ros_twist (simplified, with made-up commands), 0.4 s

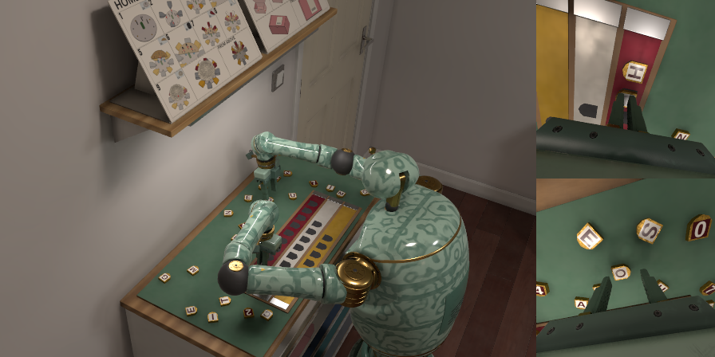R 643 -135 48, -15 -2 -99, 10 -100 0, 51. L 458 163 37, 0 0 -100, 99 11 0, 8. Base. Camera -316 1269 1407, 45 -65 -61, -81 -59 3

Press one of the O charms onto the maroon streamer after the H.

right_twist: {linear: {x: 0.000, y: 0.000, z: 0.000}, angular: {x: 0.00, y: 0.00, z: 0.00}}
right_gripper: {position: 0.051}
left_twist: {linear: {x: 0.034, y: 0.028, z: 0.060}, angular: {x: 0.00, y: 0.00, z: 0.26}}
left_gripper: {position: 0.048}
cmd_vel: {linear: {x: 0.000, y: 0.000}, angular: {z: 0.000}}
